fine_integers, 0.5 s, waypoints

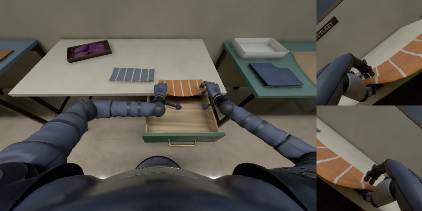R 587 -294 866, 61 10 -79, 78 13 62, 19, tips 15 32 124, 24 65 125, 6 65 125, -10 40 66, -21 39 59. L 582 -36 867, 61 -6 -79, -78 9 -62, 18, tips 15 -31 124, 24 -64 125, 6 -65 125, -10 -40 66, -21 -39 59. Base. Head 0 57. Camera 120 0 1402, 54 0 -84, 0 -100 0
58713,-29373,86621,17002,20042,6953,1852,1524,3157,12360,2367,6512,12480,629,6507,12466,-961,4006,6571,-2133,3921,5921,58241,-3647,86700,-17471,19472,-6695,1818,1547,-3113,12366,2351,-6399,12525,634,-6462,12486,-1001,-4007,6560,-2109,-3905,5918,0,0,0,-4,10006

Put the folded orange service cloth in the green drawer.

58244,-29488,86229,17188,20280,6604,691,1526,3646,12434,2367,5916,12507,628,5646,12540,-964,4085,6622,-2135,3920,6008,57762,-3631,86309,-17701,19704,-6428,721,1548,-3632,12417,2332,-5670,12527,633,-5834,12457,-1001,-4007,6660,-2109,-3905,6018,8,0,-1,-1,10004
